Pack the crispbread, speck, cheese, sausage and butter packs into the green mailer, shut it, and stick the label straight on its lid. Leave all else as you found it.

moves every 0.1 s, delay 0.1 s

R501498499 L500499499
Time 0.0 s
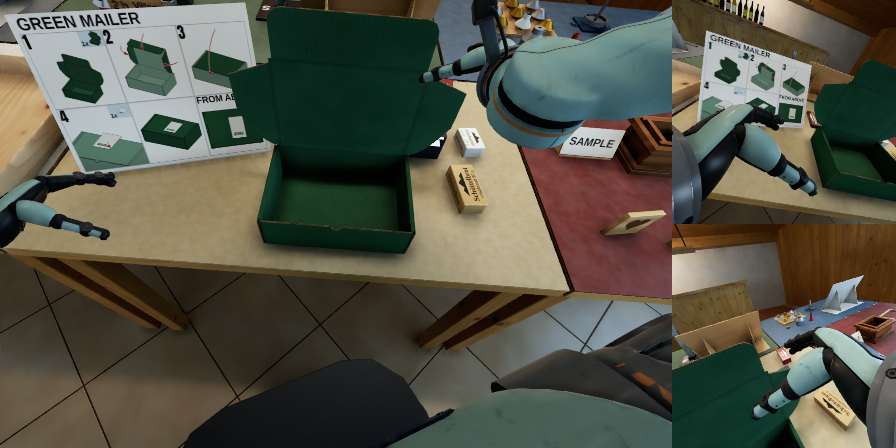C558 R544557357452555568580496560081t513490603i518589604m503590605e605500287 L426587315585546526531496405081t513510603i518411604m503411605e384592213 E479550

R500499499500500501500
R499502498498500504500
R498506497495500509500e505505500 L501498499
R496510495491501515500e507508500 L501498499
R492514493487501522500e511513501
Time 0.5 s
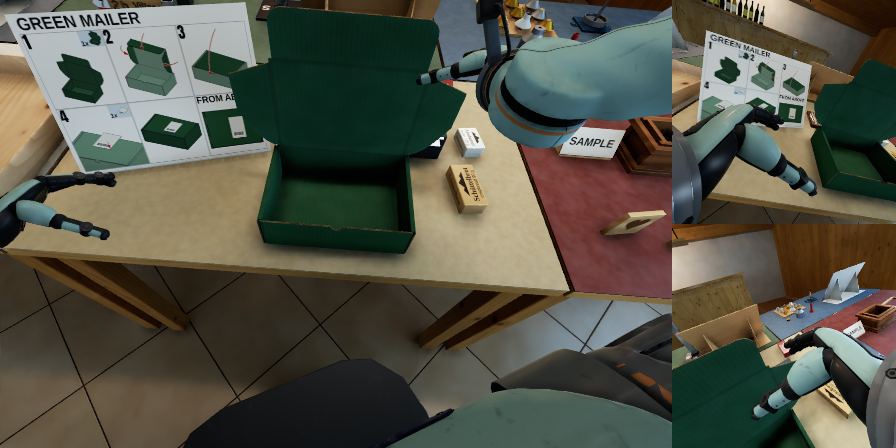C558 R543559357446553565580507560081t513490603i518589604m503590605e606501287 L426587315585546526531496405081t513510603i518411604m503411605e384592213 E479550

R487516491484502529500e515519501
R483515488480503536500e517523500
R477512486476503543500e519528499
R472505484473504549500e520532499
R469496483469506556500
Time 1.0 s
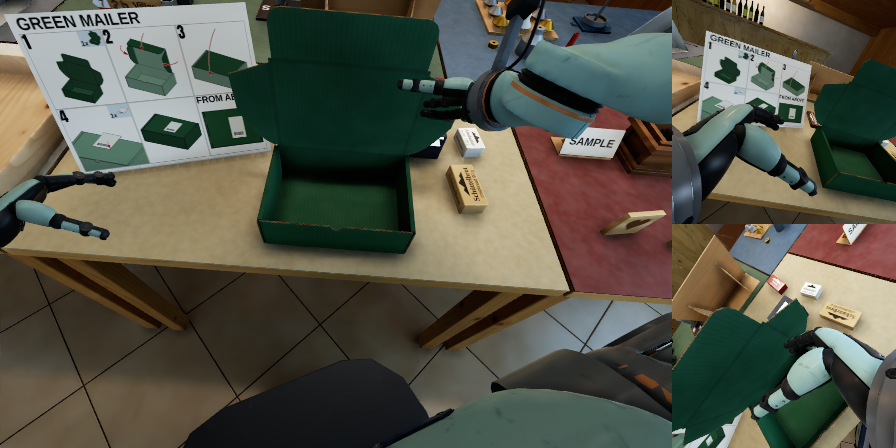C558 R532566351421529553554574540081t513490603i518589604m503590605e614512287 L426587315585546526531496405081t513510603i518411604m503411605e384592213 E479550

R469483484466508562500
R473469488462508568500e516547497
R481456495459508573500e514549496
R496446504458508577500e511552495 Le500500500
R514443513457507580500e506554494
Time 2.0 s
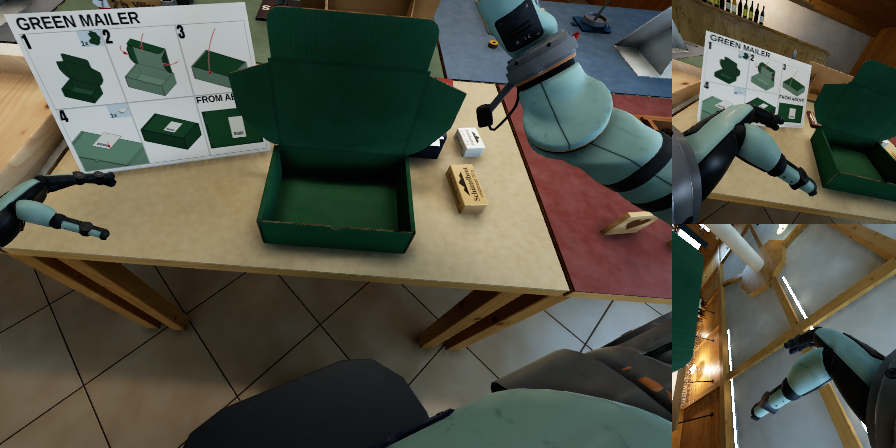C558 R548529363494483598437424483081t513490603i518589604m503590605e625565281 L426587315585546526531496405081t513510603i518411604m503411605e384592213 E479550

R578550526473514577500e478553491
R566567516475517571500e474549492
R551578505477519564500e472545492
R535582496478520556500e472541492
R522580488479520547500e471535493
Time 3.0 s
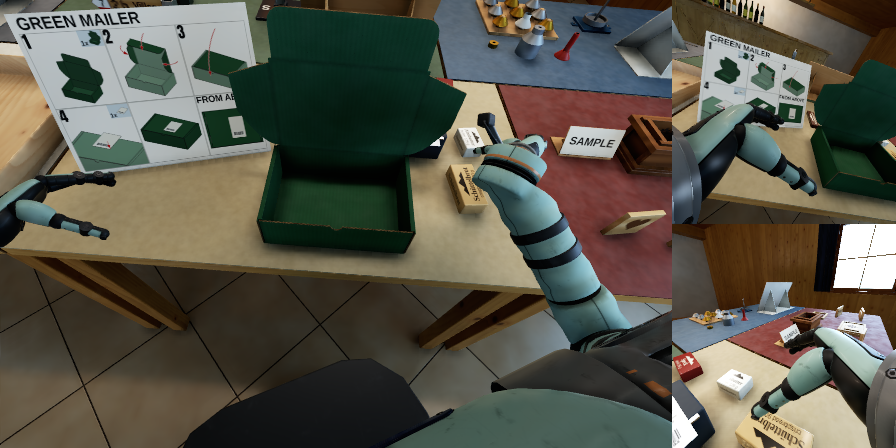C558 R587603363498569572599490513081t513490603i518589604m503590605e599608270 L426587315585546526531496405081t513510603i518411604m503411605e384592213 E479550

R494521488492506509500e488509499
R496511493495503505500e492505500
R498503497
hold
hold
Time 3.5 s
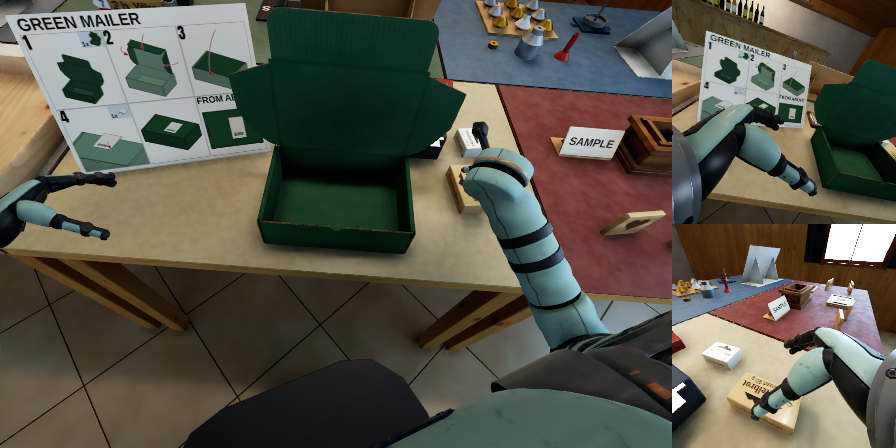C558 R585610359495574567600500508081t513490603i518589604m503590605e596610269 L426587315585546526531496405081t513510603i518411604m503411605e384592213 E479550

hold
hold
hold
R501497499
R501497498
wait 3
R499504501i500498501
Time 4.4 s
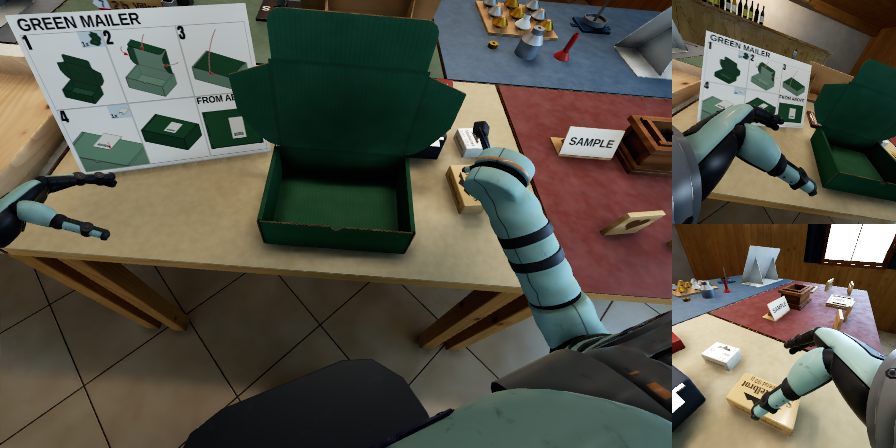C558 R585610359495574567600500508081t513490603i518589604m503590605e596610269 L426587315585546526531496405081t513510603i518411604m503411605e384592213 E479550

R498511503t500507502i500496501m500497500e495504498
R497520504t500502501i500498501m500498500e489508495
R496526506t500506501i500497501m500497500e486509494
R497523505t499500500i500499500m500498500e488507495
R498515503t500501500i500499500e493505497
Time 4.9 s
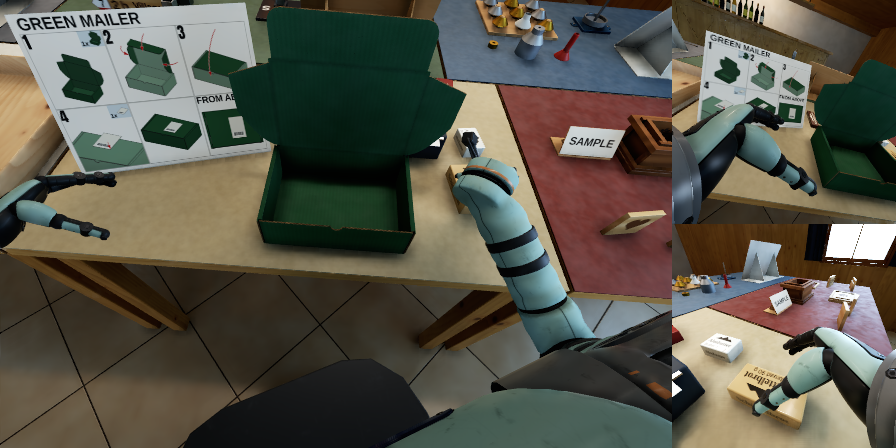C558 R583620362495574567600500508080t513493604i518586605m503587605e591613267 L426587315585546526531496405081t513510603i518411604m503411605e384592213 E479550

R499506500t500499500e497502499
Re499501500
R500499499
R500499499500500501500
hold
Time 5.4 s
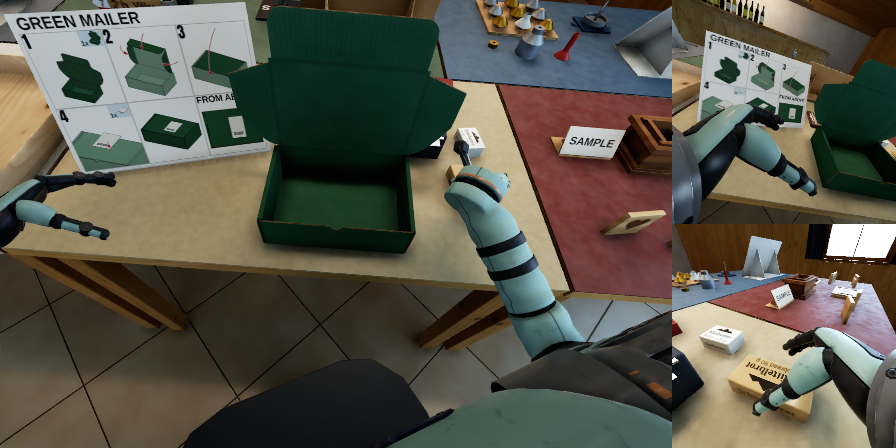C558 R583623362495574567600500508080t512493604i518585605m503586605e590614266 L426587315585546526531496405081t513510603i518411604m503411605e384592213 E479550

hold
R500507502t500503500i500497500m500497500e495502499
R500516504t500505500i500494500m500495500e491504498
R500519505t500505500m500495500
R500518504t500504500i500495500m500495500
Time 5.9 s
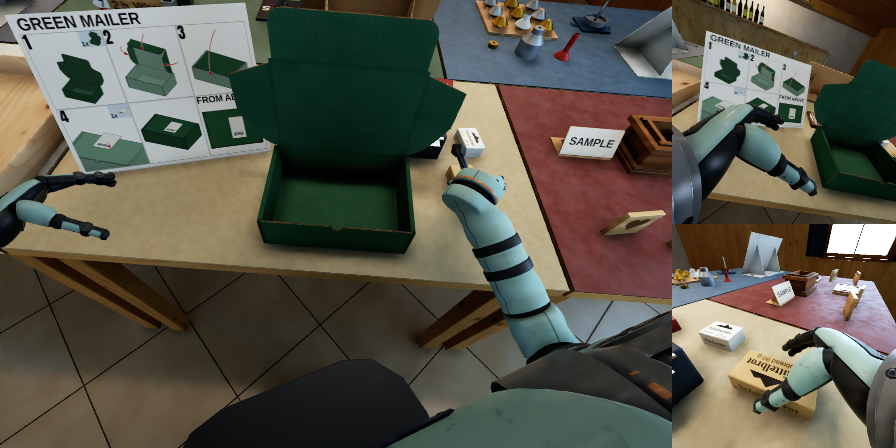C558 R583628364494575566600501508072t513497605i518581605m504583605e588615266 L426587315585546526531496405081t513510603i518411604m503411605e384592213 E479550

R500510502t500505500i500495500m500495500
R500502500i500495500m500495500
Rt500505500i500495500m500495500
Rt500504500i500495500m500495500
Rt500505500i500495500m500495500
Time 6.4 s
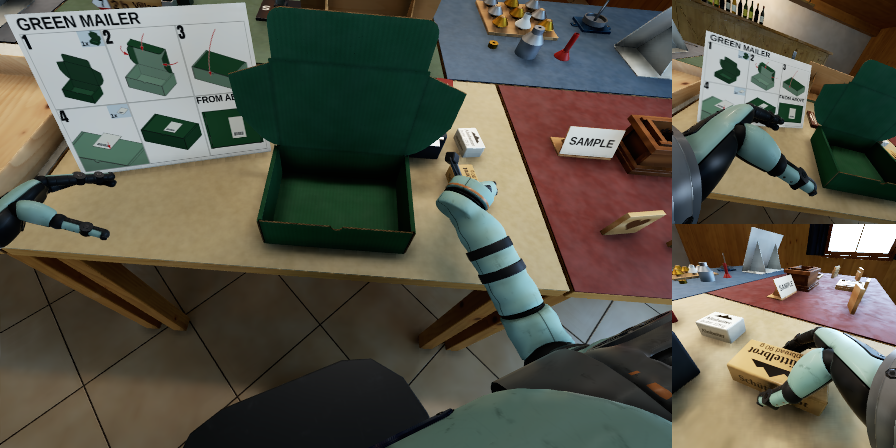C558 R582632365494574567600500508059t513503605i518574605m504575605e588615266 L426587315585546526531496405081t513510603i518411604m503411605e384592213 E479550

Rt500504500i500495500m500495500
Rt500504500i500495500m500495500
Rt500499500i500501500m500495500
Rt500504500i500497500m500499500
Rt501515499i500491499m500497499
Rt501525497i500485498m500494499
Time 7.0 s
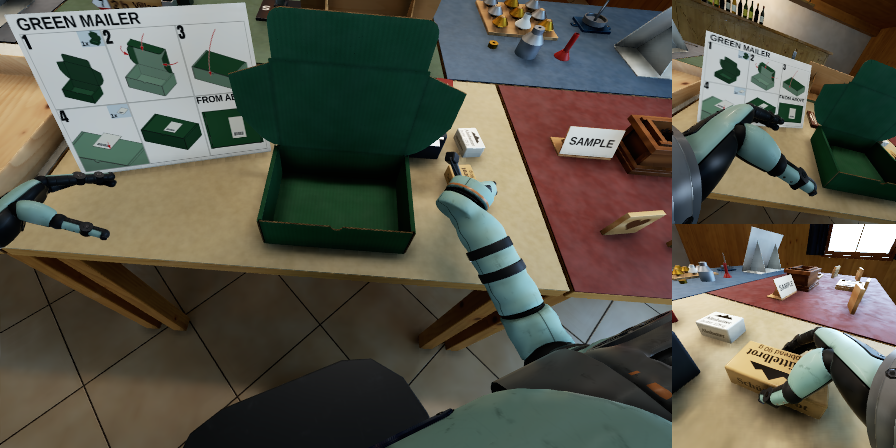C558 R582632365494574567600501508051t513507604i518569605m504570605e588615266 L426587315585546526531496405081t513510603i518411604m503411605e384592213 E479550

Rt502527496i500484498m500492499
Rt502527495i499483497m500491498
R501498499m500490498
R500492499i499482497
R499485497501499500500
R495478492502493500500
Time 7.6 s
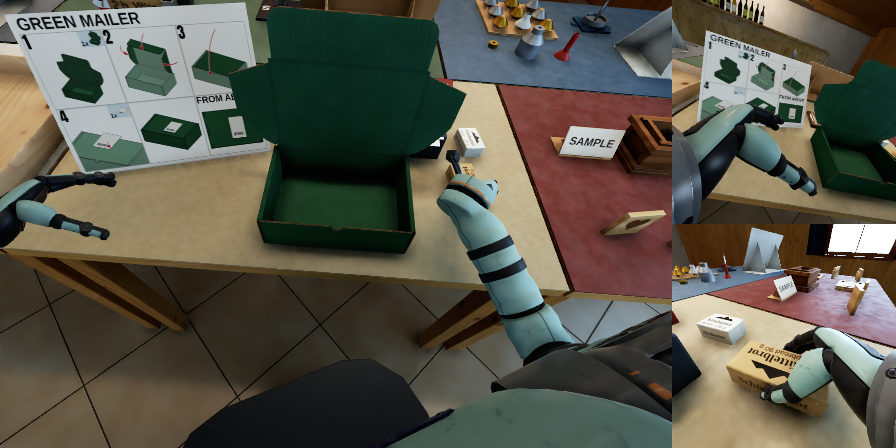C558 R582629364494574567600501508049t513508604i517569605m503569605e587615265 L426587315585546526531496405081t513510603i518411604m503411605e384592213 E479550

R492473486502487500500e520493488
R490472482503483500500
R488475481503480500500
R484476482503479500500
R480477483503479500500e528480487
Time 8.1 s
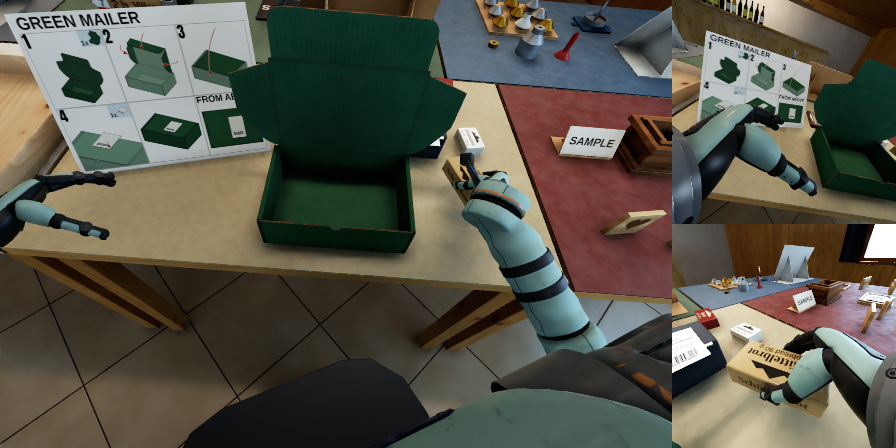C558 R576617357475571566593499536049t513508604i517569605m503569605e597611258 L426587315585546526531496405081t513510603i518411604m503411605e384592213 E479550

R473477486503479501500e524481495
R466478490502479501500e517485504
R459479494501480500500e509491516
R454480498501481499500e501496526
R451483502501483499500e493501533
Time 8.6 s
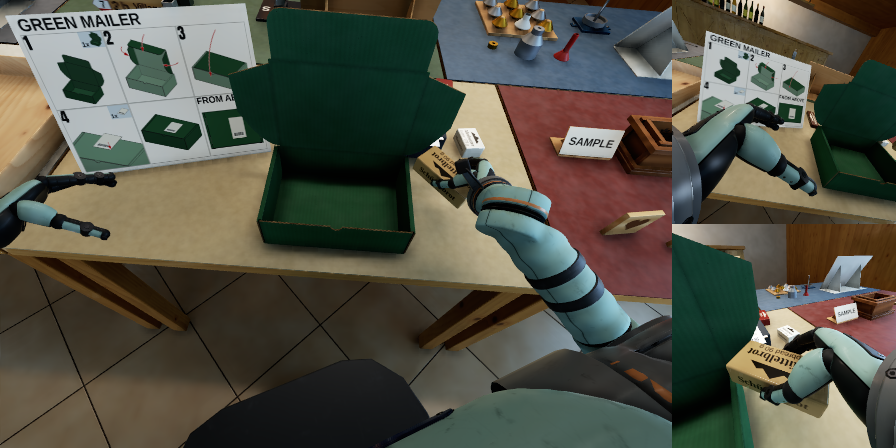C558 R554605351451569553571497570049t513508604i517569605m503569605e607603261 L426587315585546526531496405081t513510603i518411604m503411605e384592213 E479550

R449484504500484499500e486503538
R449486506499485499500e481503540
R449488507499485499500e478502540
R448491507500484499500e477500538
R447495507499483500500e477498536
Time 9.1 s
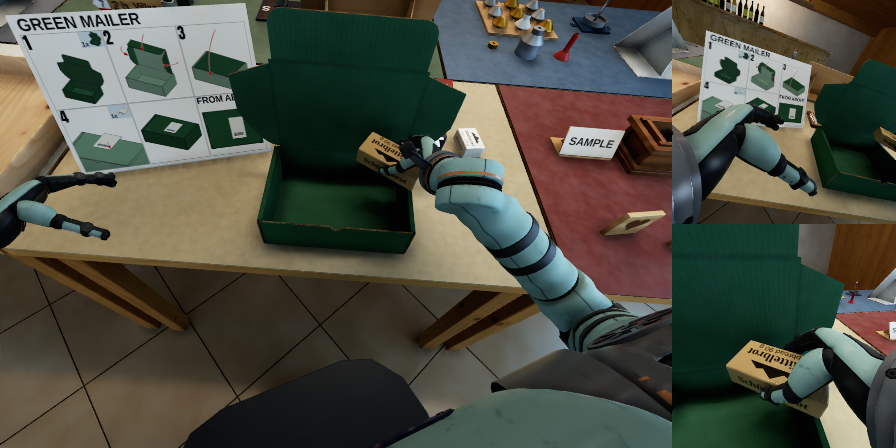C558 R529599354441571539551496586049t513508604i517569605m503569605e599605278 L426587315585546526531496405081t513510603i518411604m503411605e384592213 E479550

R449501507498482499500e479496533
R450509507498481499500e481494528
R455519507498481499500
R462527506498481499500
R473532504498485500500t501526495
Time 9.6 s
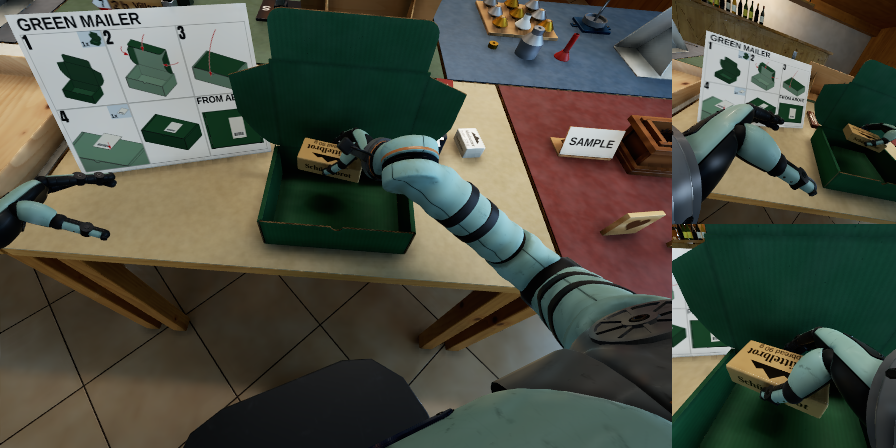C558 R500607358434574512516498599049t513508604i517569605m503569605e587602295 L426587315585546526531496405081t513510603i518411604m503411605e384592213 E479550

R483532503498490500500
R492525501499495500500
R498517500
R500508499
R500501500
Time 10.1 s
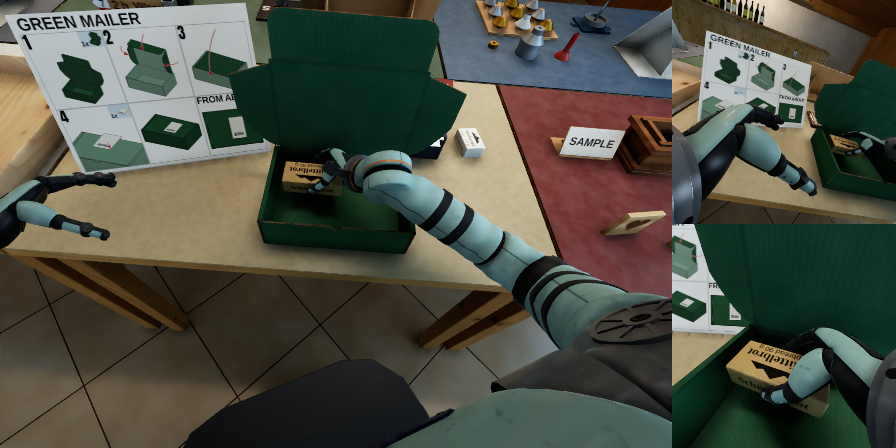C558 R495620358433574504507500600049t512508604i517569605m503569605e585604294 L426587315585546526531496405081t513510603i518411604m503411605e384592213 E479550

hold
hold
R501505499
R501511499
R500517499
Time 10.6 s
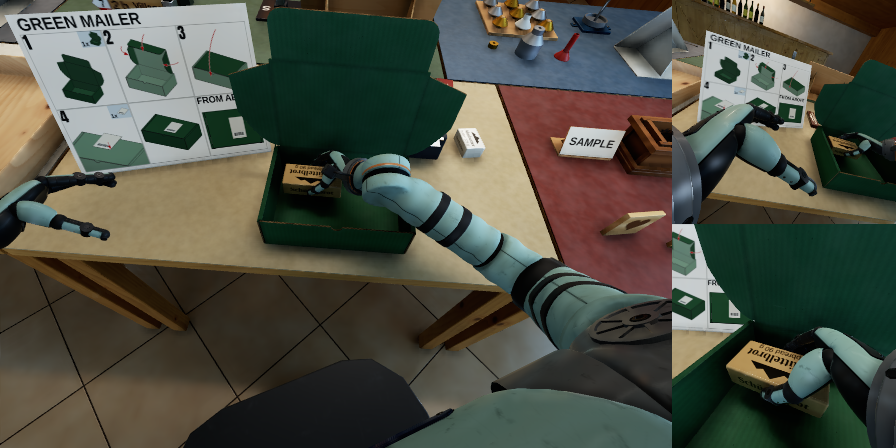C558 R495622358433574504507500600049t512508604i517569605m503569605e585605293 L426587315585546526531496405081t513510603i518411604m503411605e384592213 E479550

R501520499
R501517499
R500511499
R501505499
hold
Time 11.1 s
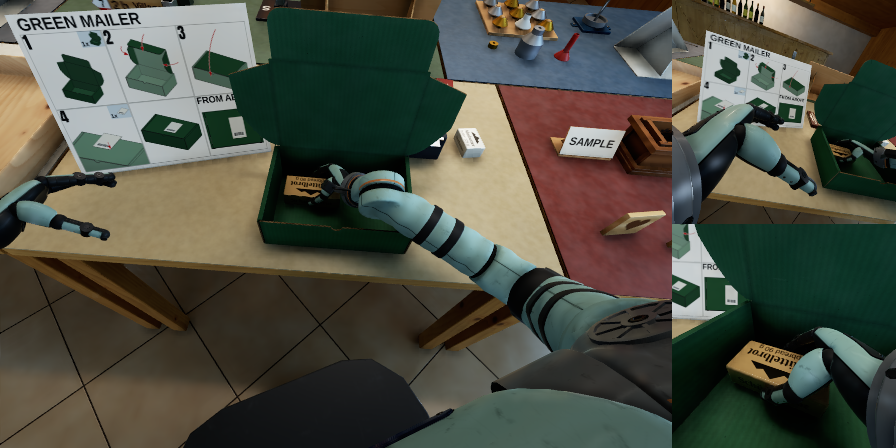C558 R495631358433574504507500600049t512508604i517569605m503569605e584607291 L426587315585546526531496405081t513510603i518411604m503411605e384592213 E479550

hold
hold
R500499499t501513499i500491499m500495499 L504502502500501501500
Rt500501500i500499500m500499500 L508506507500502501500
Rt500499500i500501500m500501500 L514512514500503502500
Rt500499500i500502500m500502500 L520518520500505504500
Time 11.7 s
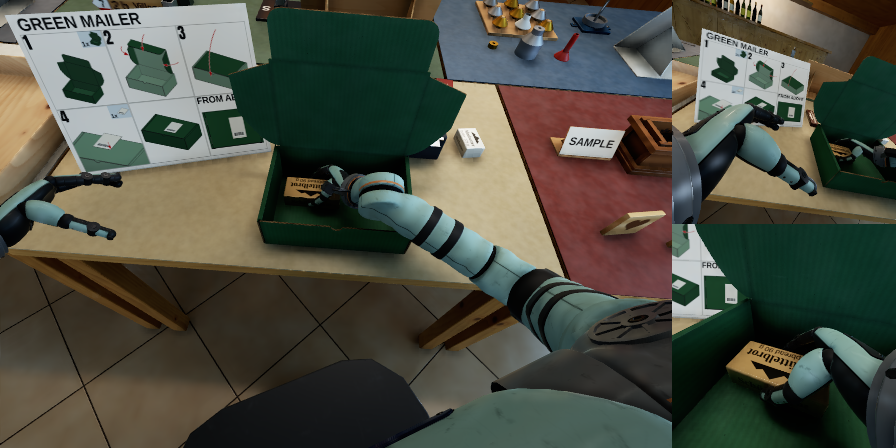C558 R495631358433574504507500600051t512506604i517570605m503570605e584607290 L428589317585547524529496404081t513510603i518411604m503411605e386594217 E479550

Rt500499500i500502500m500503500 L526523526501507505500
R501496500t500498500i500503500m500503500 L530527530501507505500
R501491500t501493500i500508500m500508500 L531528531500507506500e523513538
R501484499t501491500i500509500m500508500e504494508 L531528530500507506500
R503473498t501494500 L531529530500507506500
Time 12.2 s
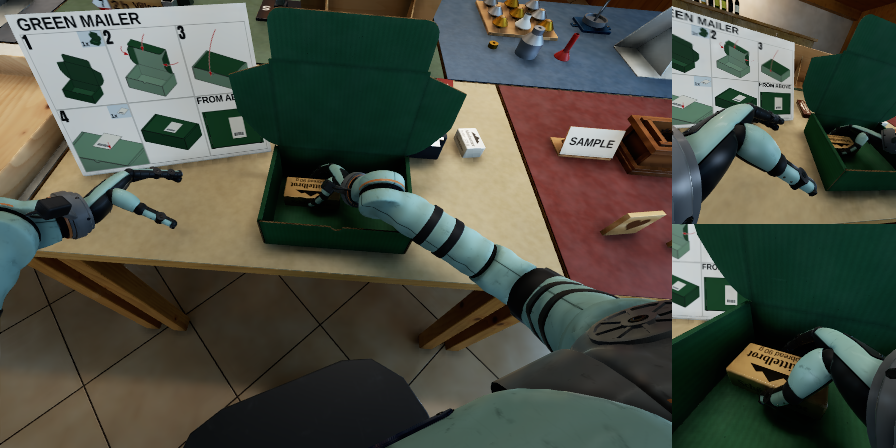C558 R495629358433574504507500600063t512501604i517576605m503576605e585606292 L443604332583554512516499401081t513510603i518411604m503411605e396600236 E479550

R508463497t500498500 L531529531500507506500
R522462493t500501500 L531528531501507506500
R536466490 L530527529501507506500
R543471488 L527522523500506505500
R546475487 L524516517500504504500
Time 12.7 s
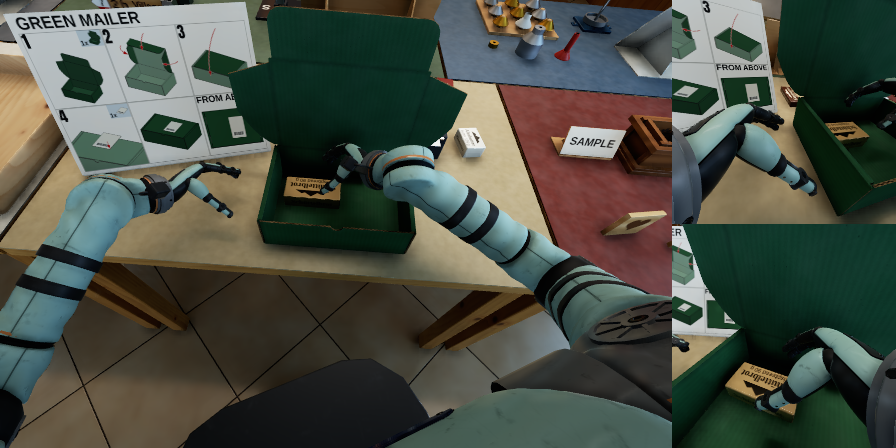C558 R505612356433574505507500600071t513498604i517581605m503580605e594600292 L458619347579561502502500400081t513510603i518411604m503411605e408600251 E479550

R547479487500500501500 L520509510
R549483488500501502500 L517504504501500501500
R550488488500501503500 L515500500501500501500
R551491488500502503500 L516498498
R551494488501503503500 L521498497
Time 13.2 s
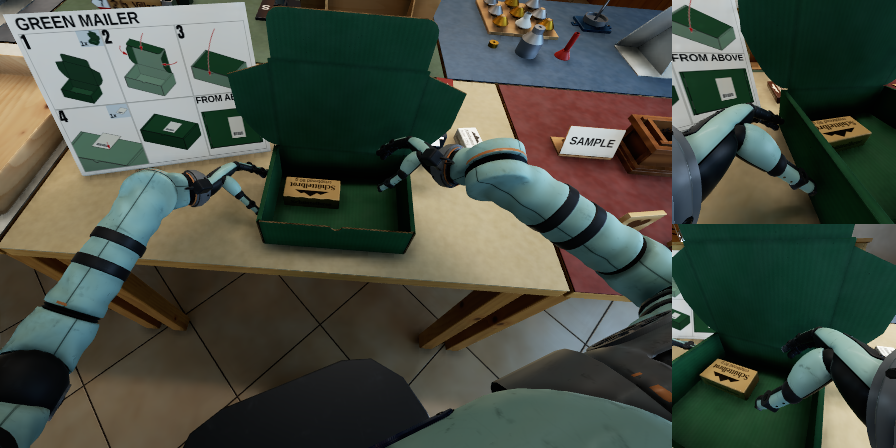C558 R530602349431572506508500600070t513498604i517581605m503581605e617584278 L469625352577564498498500400081t513510603i518411604m503411605e416600258 E479550

R551495488501503504500 L527498497
R549495489500502504500 L534499497
R544496491500502503500 L540499496e517501507
R532497493 L542498496e512496510
R520498496501501501500 L542498496e510493513
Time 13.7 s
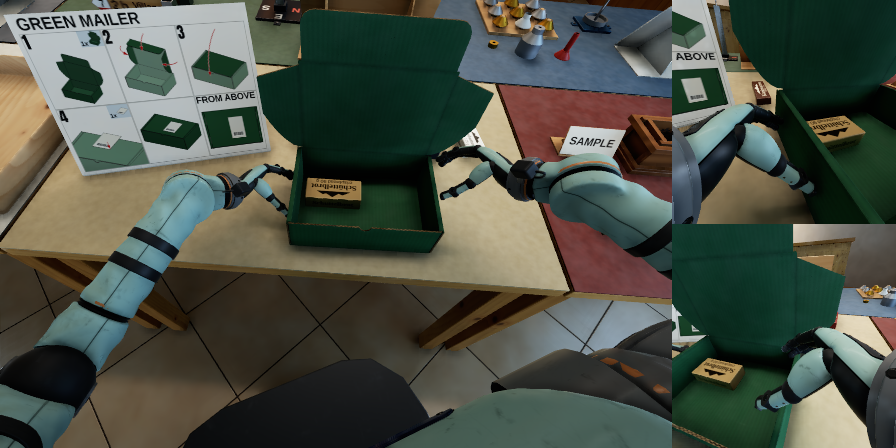C558 R558600344427567509512500599070t513498604i517581605m503581605e630565255 L487625351576565499498500400081t512510603i517410604m503411605e424601262 E479550

R509498498 L541498496e516496511
L541499496
L542498496
L542498496i501501500
L542498495
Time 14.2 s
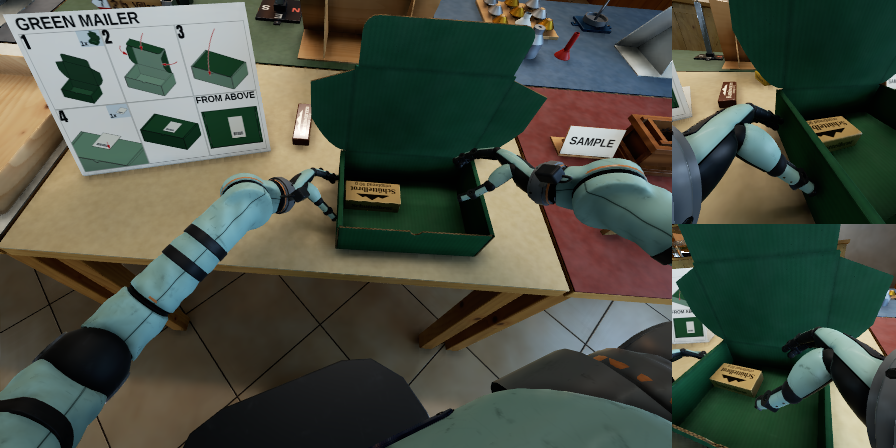C558 R562600343426567510513500599070t513498604i517581605m503581605e631564253 L510625350576564499498500400081t512511603i517410604m503411605e436600266 E479550

L541499495e524491511
L541499496e520484515
L541498496i501501501e523483515
L539498496e525483514
L535498496e524483512
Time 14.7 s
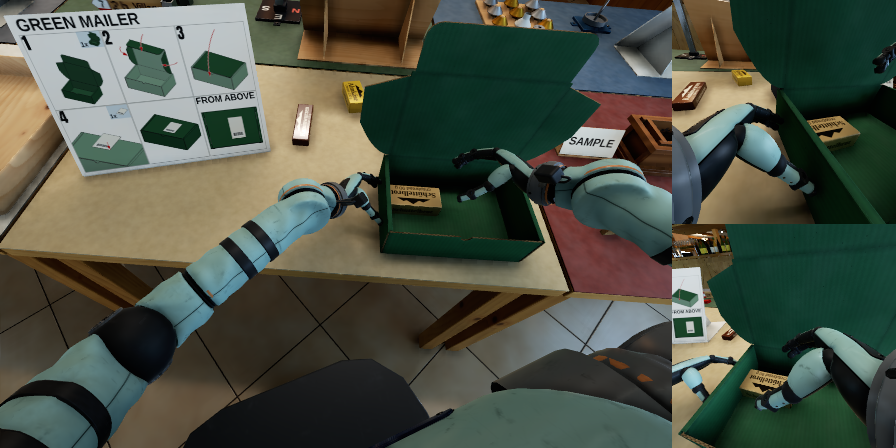C558 R562600343426567510513500599070t513498604i517581605m503581605e631564253 L531625348576564498498500400081t512511603i518411604m503411605e447595271 E479550

L526498497e520486509
L516498498e514491505
L507498498e507495502
hold
hold
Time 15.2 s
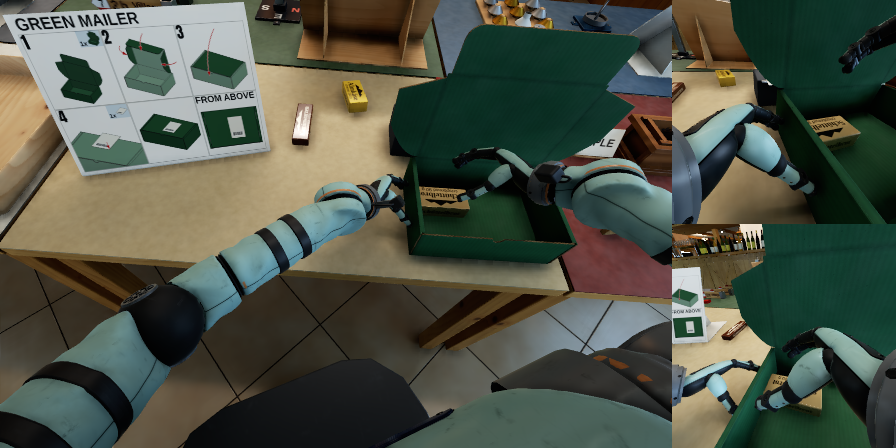C558 R562600343426567510513500599070t513498604i517581605m503581605e631564253 L543625347576564499498500400081t513511603i518411604m503411605e455589275 E479550

hold
Li499500500
hold
R499498498 L498496498i499499500
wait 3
L494497497499499500500t500496501i500505501m500504500e494501500
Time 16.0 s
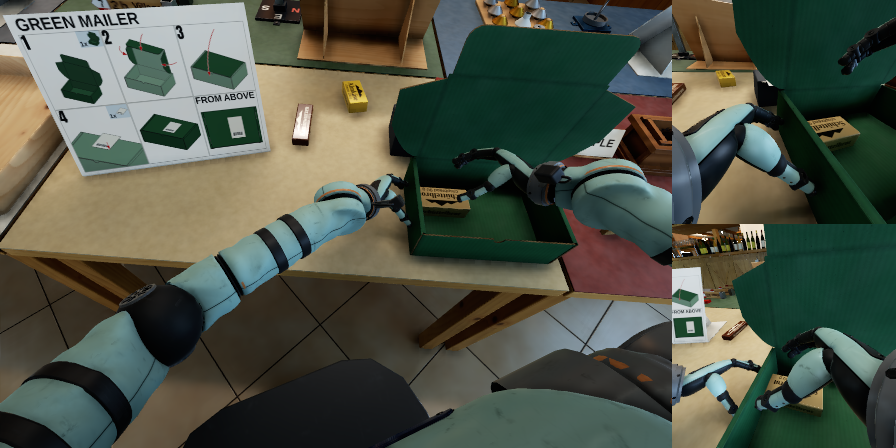C558 R562600343426567510513500599070t513498604i517581605m503581605e631564253 L543624347576565499498500400081t513511603i517412605m503411605e454589275 E479550

L486497494499497500500t500490501i500505501m500510500e485505498
L474497491498493501500m500505500e477515490
L463496488497491501500m500505500
L455495487497489502500m500503500
L451495486497488502500
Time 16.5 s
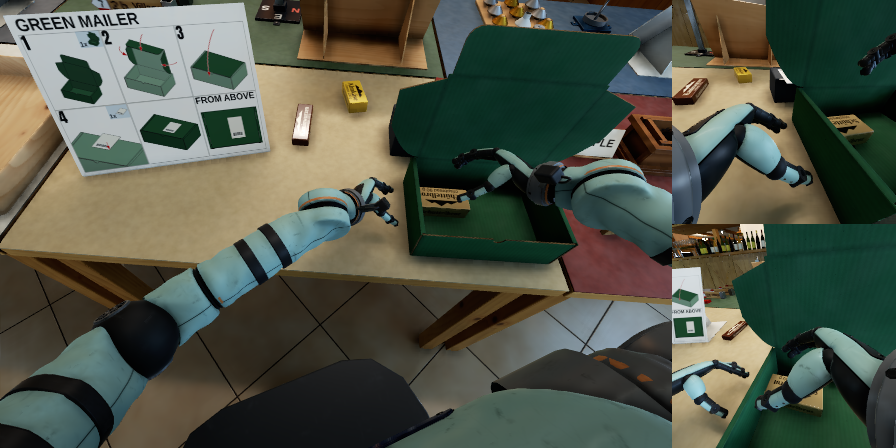C558 R561600343426567510513500599070t513498604i517581605m503581605e631564253 L532624344576565504507497400070t513501604i517420607m503418605e444596270 E479550

L450495485496487502500t500496501i501495499m500501500
L450494485496487502500t500490501i500499500m500502500e473515478
L451494486496487502500t500501500i500498498m500501500e474511479
L450494486496487502500t500503500i500499499e477510478
L450493486496487502500i500499499e479509478
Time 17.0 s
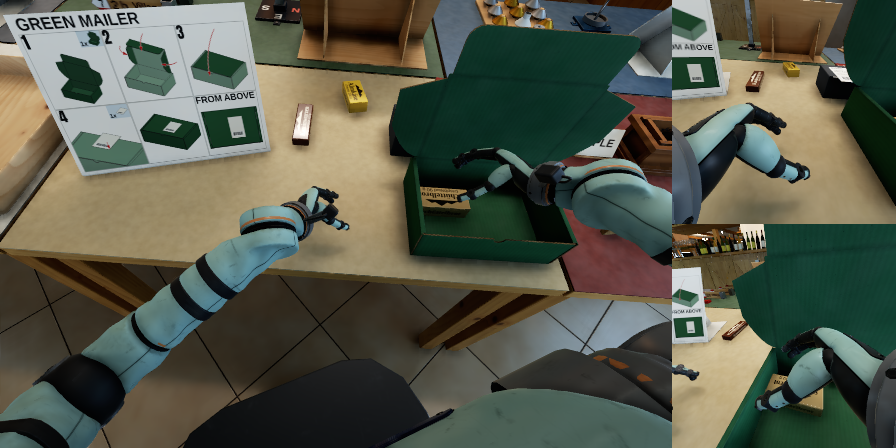C558 R562600343426567510513500599070t513498604i517581605m503581605e631564253 L505621338571569517531491405063t513495605i517419607m504421605e428605258 E479550

L450492486496486502500i501497499e481507479
L450492486495486503500e483506480
L450492486495486503500i500496498e485504481
L451491487496486503500t500494500i500496499m500502500e486503482
L451491487496485502500t501485501i500503501m500506500e487503483
